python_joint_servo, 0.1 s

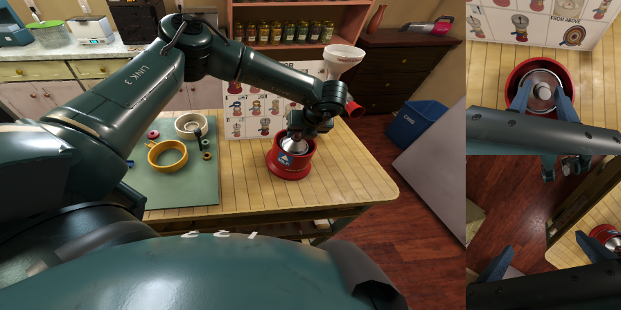R joints 143 56 -114 117 -55 97 -123, 345 -235 363, 0 0 -100, 0 100 0, 110. L joints 100 14 -112 84 -107 74 100, 577 79 147, 43 21 -88, 44 -90 0, 40. Torso joints 441. Base. Head 31 48. Camera 97 40 527, 58 34 -74, 51 -86 0
right.servo_j([2.499, 0.972, -1.983, 2.040, -0.961, 1.693, -2.144])
right.gripper.move(0.110)
left.servo_j([1.744, 0.249, -1.963, 1.460, -1.870, 1.299, 1.748])
left.gripper.move(0.040)
torso.move(0.441)
base.move(0.000, 0.000, 0.000)
head.move(0.534, 0.838)

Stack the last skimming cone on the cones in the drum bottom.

left.servo_j([1.793, 0.269, -1.931, 1.483, -1.833, 1.340, 1.723])
head.move(0.533, 0.838)
